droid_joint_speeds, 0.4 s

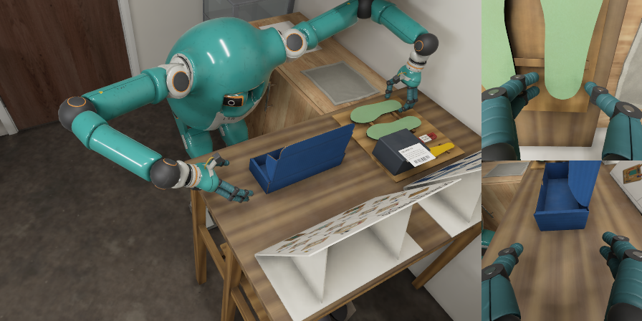R joints 60 102 -30 109 154 -59 14, 466 -226 916, 6 85 -53, 100 -7 0, 116, tips 0 -67 146, 12 66 147, -12 66 147. L joints 79 116 -48 97 113 -88 3, 432 506 898, -1 -5 -100, -100 10 0, 67, tips 0 43 146, 12 -41 147, -12 -41 147. Torso joints 329. Base. Camera 992 -602 1716, -54 40 -74, 53 84 7

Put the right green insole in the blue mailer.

[0.00, 0.00, 0.00, 0.00, 0.00, 0.00, 0.00, 0.08, 0.000, 0.000, 0.000, 0.000, 0.000, 0.000, 0.000, 0.000, 0.000, -0.03, 0.00, -0.03, 0.02, -0.01, 0.06, 0.00, 0.51, 0.000, -0.010, 0.002, 0.000, 0.011, 0.000, 0.000, 0.011, 0.000, 0.000, 0.000, 0.000, 0.000]
